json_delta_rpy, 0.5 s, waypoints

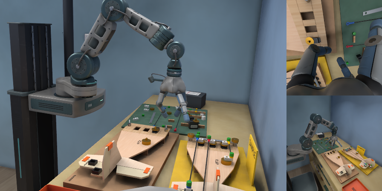R 570 -28 907, -1 -1 -100, 72 69 -1, 31, tips 0 -25 158, 122 0 139, 0 25 157, -122 0 139. Base. Camera 848 -1126 1254, -34 91 -24, 93 35 4

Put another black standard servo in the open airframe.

{"arm": {"position": {"x": 40.6, "y": 76.2, "z": -4.5}, "rotation": {"roll": 0.4, "pitch": -0.2, "yaw": 40.9}, "thumb": {"thumb_x": 0.0, "thumb_y": 0.1, "thumb_z": 0.0}, "index": {"index_x": 1.1, "index_y": 0.0, "index_z": -1.0}, "middle": {"middle_x": 0.0, "middle_y": 0.2, "middle_z": 0.0}, "ring": {"ring_x": -0.7, "ring_y": 0.0, "ring_z": -0.9}}}
